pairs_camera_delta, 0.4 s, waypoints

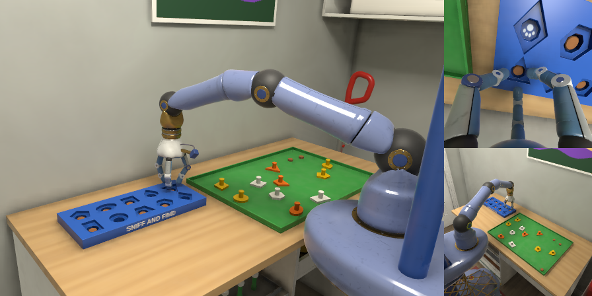R -162 105 1230, -5 94 33, -90 10 -43, 34, tips 0 -25 146, 22 12 147, -21 12 146. Base. Camera 553, 5 -95 -32

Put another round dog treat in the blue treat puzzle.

position x=+1 y=-19 z=-6 rotation rx=-0.1 ry=+0.0 rz=-0.1 grip=+2 thumb thumb_x=+0 thumb_y=-1 thumb_z=+0 index index_x=+1 index_y=+0 index_z=+0 middle middle_x=-1 middle_y=+1 middle_z=+0 | base forward=+0 left=+0 turn_left=+0.0
